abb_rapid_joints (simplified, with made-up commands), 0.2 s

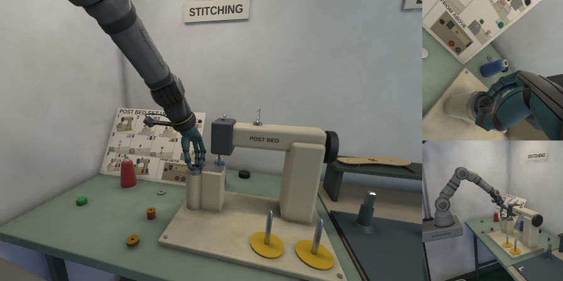R joints 1 29 1 101 -31 26 28, 548 -34 156, -17 -18 -97, 98 -13 -15, 36, tips 13 14 105, 20 62 104, 5 64 105. Torso joints 574. Base. Camera 76 -248 367, 91 32 -27, 34 -94 2
MoveAbsJ [1.2,28.7,1.3,101.0,-30.8,25.9,27.5], v10, fine, tool0;
g_MoveTo 36.0;
Set_thumb [12.7,14.2,104.6];
Set_index [19.6,62.1,104.5];
Set_middle [5.3,63.6,105.2];
Set_torso [574.2];
Set_base [0.0,0.0,0.0];

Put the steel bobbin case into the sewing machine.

MoveAbsJ [1.5,27.1,2.6,101.6,-30.0,26.3,26.1], v40, fine, tool0;
g_MoveTo 42.1;
Set_thumb [12.8,14.0,104.6];
Set_index [20.6,73.2,105.4];
Set_middle [5.2,63.6,105.2];
Set_base [0.1,0.1,0.0];
